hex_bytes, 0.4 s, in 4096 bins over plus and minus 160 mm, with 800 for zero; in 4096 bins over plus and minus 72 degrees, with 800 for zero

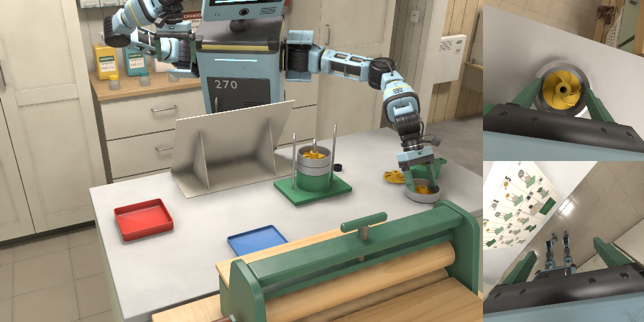R -233 397 1590, 0 100 0, -98 0 18, 110. L 575 757 1302, 22 86 -46, -89 -1 -45, 82. Base. Camera 794, -1 45 89, 100 2 0

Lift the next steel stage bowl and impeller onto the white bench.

8008008008008008000007FF8047FF8037FE80462C800800800
